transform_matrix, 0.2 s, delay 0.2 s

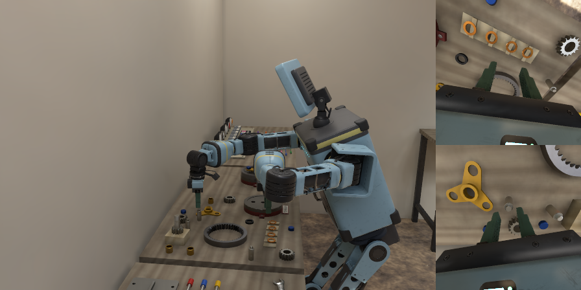R 617 -27 83, 0 0 -100, -4 100 0, 32. L 325 143 134, 0 -1 -100, -2 100 -1, 45. Base. Camera 499 1764 831, 2 -97 -26, -100 -1 -1
right matrix: -0.999 -0.040 -0.002 0.617 -0.040 0.999 -0.005 -0.027 0.002 -0.005 -1.000 0.083; gripper: 0.032
left matrix: -1.000 -0.020 -0.004 0.325 -0.020 1.000 -0.008 0.143 0.004 -0.008 -1.000 0.134; gripper: 0.045
base: 0.000 0.000 0.000

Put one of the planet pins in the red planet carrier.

right matrix: -0.999 -0.039 -0.002 0.617 -0.039 0.999 -0.007 -0.027 0.003 -0.007 -1.000 0.083
left matrix: -1.000 -0.027 -0.010 0.316 -0.027 1.000 -0.009 0.193 0.010 -0.009 -1.000 0.059
